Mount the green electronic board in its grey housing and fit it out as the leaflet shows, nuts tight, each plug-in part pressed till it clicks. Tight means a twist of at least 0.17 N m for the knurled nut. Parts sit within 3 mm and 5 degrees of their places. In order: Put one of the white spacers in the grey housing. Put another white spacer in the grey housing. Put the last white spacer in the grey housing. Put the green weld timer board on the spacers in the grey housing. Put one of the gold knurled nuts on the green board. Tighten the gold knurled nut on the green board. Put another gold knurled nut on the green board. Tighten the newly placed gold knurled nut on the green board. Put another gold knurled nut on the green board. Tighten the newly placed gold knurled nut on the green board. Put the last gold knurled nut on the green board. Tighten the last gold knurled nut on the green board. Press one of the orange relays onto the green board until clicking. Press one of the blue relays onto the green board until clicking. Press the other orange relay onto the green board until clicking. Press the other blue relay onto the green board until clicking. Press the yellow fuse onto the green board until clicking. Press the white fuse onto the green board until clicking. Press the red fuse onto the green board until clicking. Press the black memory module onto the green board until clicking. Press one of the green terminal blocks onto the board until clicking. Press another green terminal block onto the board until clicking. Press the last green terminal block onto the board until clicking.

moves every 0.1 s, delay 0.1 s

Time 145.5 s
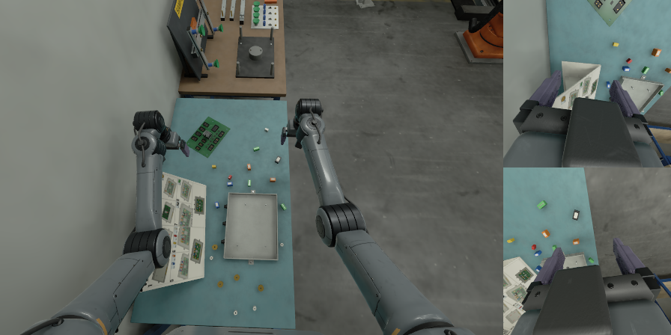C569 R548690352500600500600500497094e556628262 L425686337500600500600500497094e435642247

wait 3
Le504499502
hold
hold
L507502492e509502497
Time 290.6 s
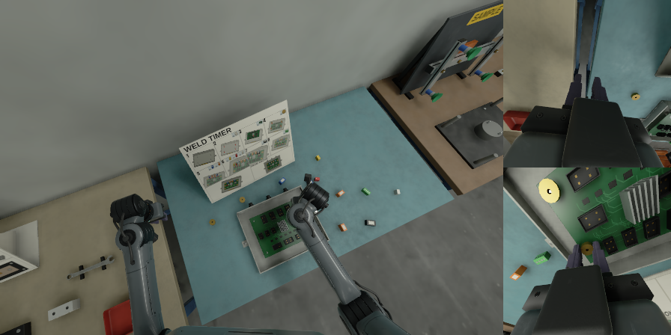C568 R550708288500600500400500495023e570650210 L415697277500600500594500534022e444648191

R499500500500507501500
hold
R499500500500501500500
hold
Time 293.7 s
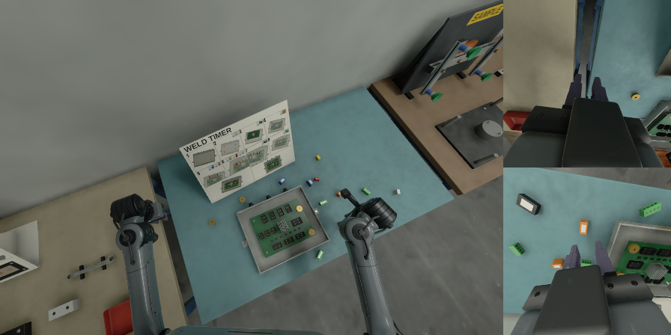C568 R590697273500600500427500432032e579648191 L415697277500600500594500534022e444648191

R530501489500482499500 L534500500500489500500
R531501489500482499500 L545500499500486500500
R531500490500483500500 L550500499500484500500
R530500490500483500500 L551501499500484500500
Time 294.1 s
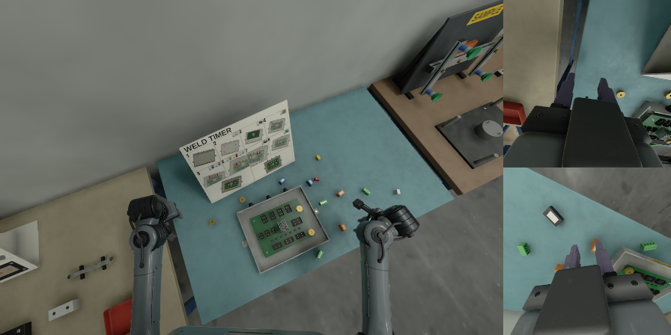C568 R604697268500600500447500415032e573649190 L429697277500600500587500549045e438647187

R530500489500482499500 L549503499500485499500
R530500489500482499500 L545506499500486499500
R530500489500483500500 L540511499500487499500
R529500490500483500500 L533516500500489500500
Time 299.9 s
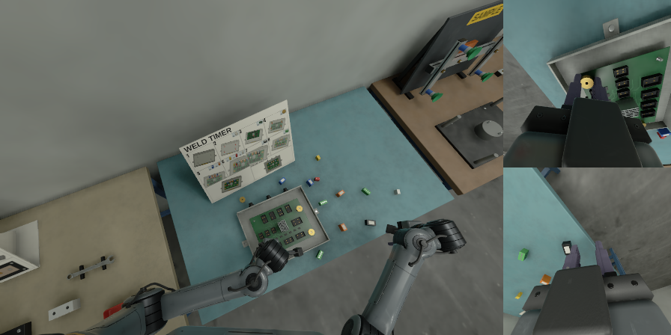C568 R629697259500600500496500400032e569650197 L516708246500600500511500599024e434651213

hold
L500502500500523500500
L500502500500546500500
L500502500500553500500
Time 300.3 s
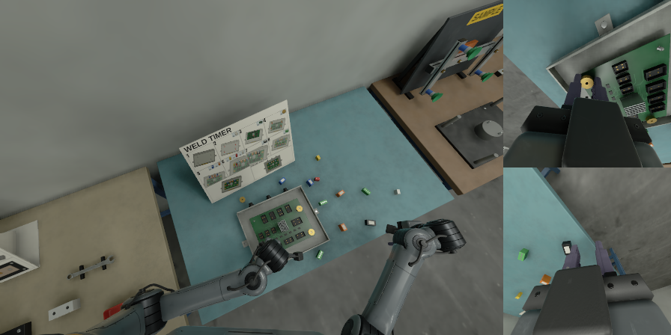C568 R629697259500600500496500400032e569650197 L516708246500600500534500594024e434651213

L500502500500554500500
L500502500500554500500
L500502500500554500500
L500502499500555500500
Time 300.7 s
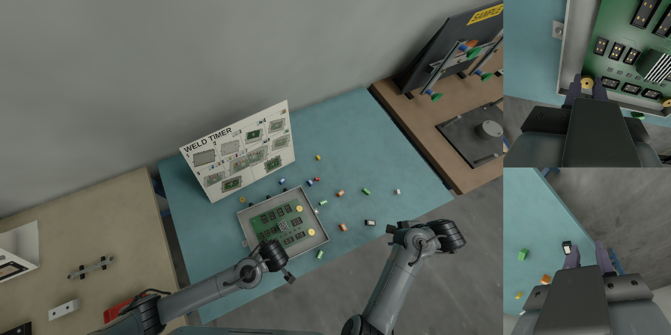C568 R629697259500600500496500400032e569650197 L516708246500600500592500539024e433651210

L500502499500555500500
L500502499500554500500
L500502500500554500500
L500502500500554500500
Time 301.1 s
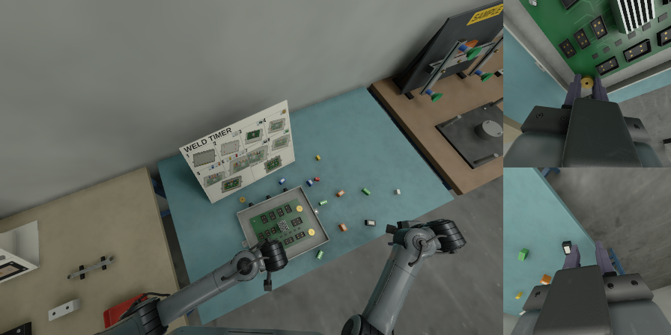C568 R629697259500600500496500400032e569650197 L516708246500600500591500459024e434651207

L499502500500554500500
L499502500500554500500
L499502500501555500500e511501500
L499501500501555500500
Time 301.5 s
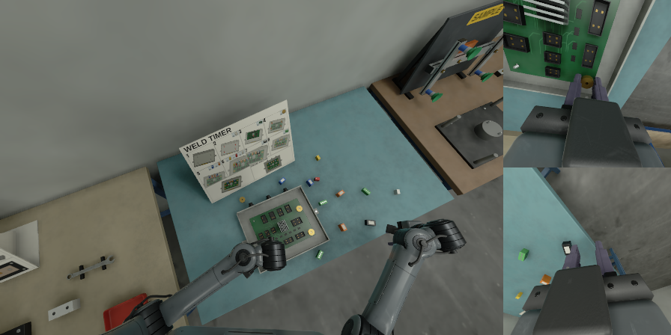C568 R629697259500600500496500400032e569650197 L516708246500600500532500405024e437651206

L499501500500554501500
L499501500500554501500
L499501500501554500500
L499501500501554500500
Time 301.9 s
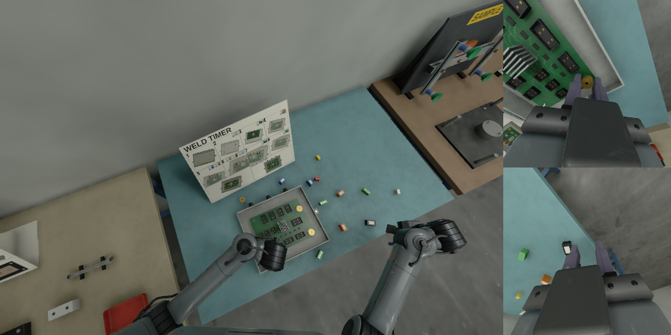C568 R629697259500600500496500400032e569650197 L516707246500600500452500412024e443651205

L499501500500554501500e507499503
L499501500500553501500e500500503
L499501500500553500500e499501502
L499501500500554500500e500501501
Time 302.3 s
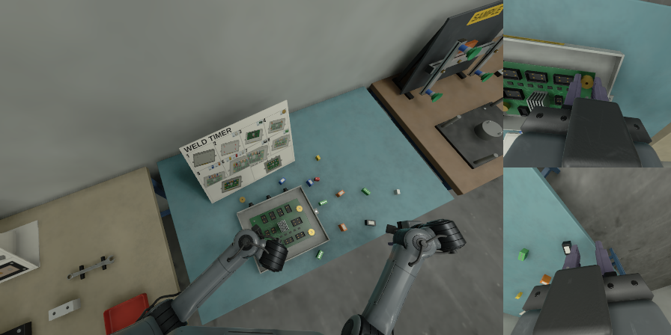C568 R629697259500600500496500400032e569650197 L516708246500600500403500475024e446650206

L500501500500554500500e500501501
L500501500500553500500e499501502
L500501500500553500500e499501502
L500501500500554500500e498500502
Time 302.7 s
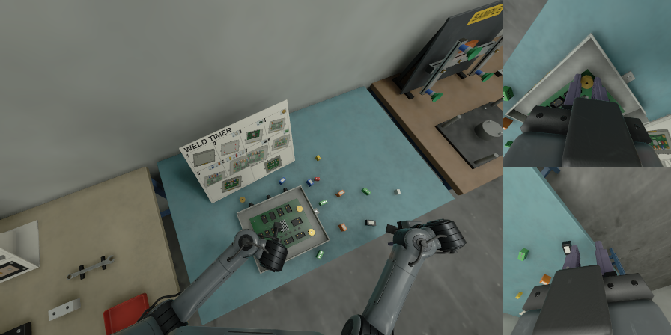C568 R629697259500600500496500400032e569650197 L516708246500600500416500554024e447650206

L500501500500553500500e499501502
L500501500500553500500e500501501
L500501500500550500514
L500501500500531500507
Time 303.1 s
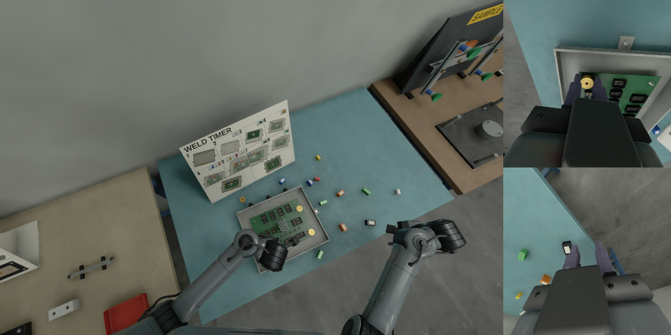C568 R629697259500600500496500400032e569650197 L516708246500600500473500596024e447650205

hold
hold
hold
L500500500500500500500
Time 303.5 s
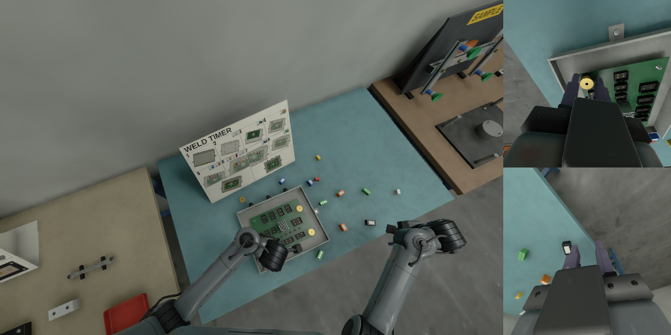C568 R629697259500600500496500400032e569650197 L516708246500600500500500600031e448650206

hold
L500498500
L501497500500496500500
L501498500500477500500
L500499500500456500500
